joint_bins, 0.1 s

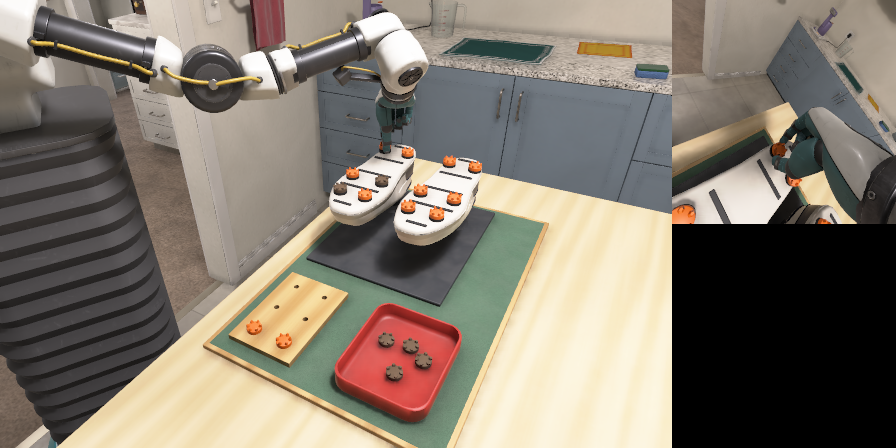R joints 60 11 42 40 -89 -68, 639 -245 1017, 0 0 -100, 45 89 0, 10, tips 15 30 125, 15 65 126, 7 43 74, -10 40 66, -21 39 59. Torso joints 453. Base. Camera 151 -1042 1445, 35 75 -56, 90 -44 -4

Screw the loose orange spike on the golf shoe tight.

117 127 148 121 132 153 0 129 131 126 129 124 126 128 128 128 128 128 128 129 127 127 128 128 128 128
